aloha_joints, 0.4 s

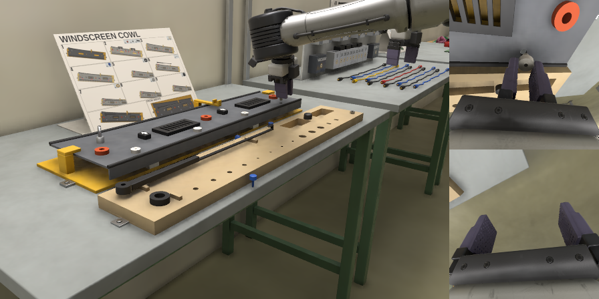R joints 66 54 -66 123 81 -101 65, 430 -241 153, 0 0 -100, 0 -100 0, 94. L joints 73 34 -84 88 80 -74 67, 583 143 61, 6 -20 -98, 25 -94 21, 20. Torso joints 373. Base. Camera -349 1081 344, 75 -57 -34, -60 -80 2
[1.276, 0.596, -1.471, 1.528, 1.404, -1.296, 1.177, 0.21, 1.157, 0.938, -1.153, 2.148, 1.406, -1.766, 1.141, 1.00, 0.373, 0.000, 0.000, 0.000]

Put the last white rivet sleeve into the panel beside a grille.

[1.262, 0.593, -1.479, 1.522, 1.386, -1.288, 1.177, 0.00, 1.156, 0.939, -1.153, 2.148, 1.406, -1.766, 1.141, 1.00, 0.373, 0.000, 0.000, 0.000]
